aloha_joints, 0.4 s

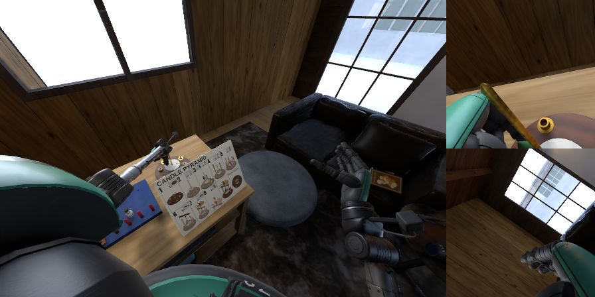R joints -18 11 -5 126 24 -6 76, 467 -139 465, 64 75 16, 75 -65 10, 96, tips 15 -12 123, 21 106 124, 4 106 125, -13 107 122, -28 104 102. L joints 29 35 -19 44 0 -55 95, 507 582 120, 21 2 -98, -8 -100 -4, 5, tips 16 -32 124, 16 -59 126, 7 -45 63, -10 -43 56, -22 -41 51. Torso joints 436. Base. Head 22 43. Camera 78 31 767, 68 27 -68, 37 -93 0
[0.501, 0.615, -0.327, 0.774, -0.005, -0.958, 1.662, 0.05, 0.016, -0.032, 0.124, 0.016, -0.059, 0.126, 0.007, -0.045, 0.063, -0.010, -0.043, 0.056, -0.022, -0.041, 0.051, -0.312, 0.186, -0.088, 2.194, 0.425, -0.102, 1.325, 1.00, 0.015, -0.012, 0.123, 0.021, 0.106, 0.124, 0.004, 0.106, 0.125, -0.013, 0.107, 0.122, -0.028, 0.104, 0.102, 0.436, 0.000, 0.000, 0.000, 0.384, 0.749]

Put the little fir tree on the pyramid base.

[0.507, 0.604, -0.341, 0.750, -0.040, -0.942, 1.692, 0.00, 0.017, -0.042, 0.121, 0.018, -0.048, 0.122, 0.007, -0.045, 0.063, -0.011, -0.043, 0.055, -0.021, -0.041, 0.051, -0.312, 0.186, -0.088, 2.193, 0.425, -0.102, 1.325, 1.00, 0.015, -0.012, 0.123, 0.021, 0.106, 0.124, 0.004, 0.106, 0.125, -0.013, 0.107, 0.122, -0.028, 0.104, 0.102, 0.436, 0.000, 0.000, 0.000, 0.384, 0.749]
